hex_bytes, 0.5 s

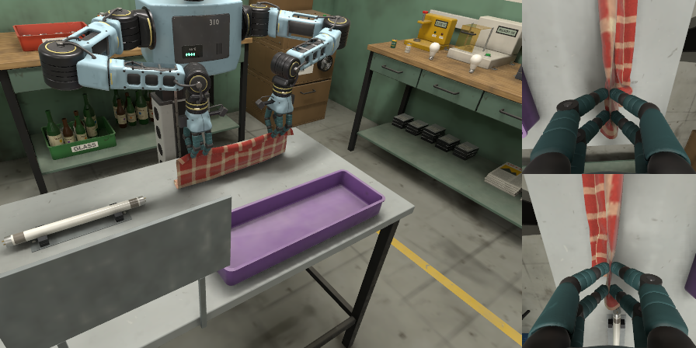R -150 545 901, -2 100 4, 55 5 -84, 0, tips 18 -6 132, 19 9 132, -19 7 133, -19 -8 132. L 87 544 1051, -3 100 3, -54 -4 84, 0, tips 18 8 132, 19 -8 132, -19 -6 133, -19 10 132. Base. Camera 673, 4 56 83, 100 -6 0

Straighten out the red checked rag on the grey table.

8195384B592C811801FFF8008008008008008008008008008008008007E5AE14B96EC8077FDFFF800800800800800800800800800800800800800800800
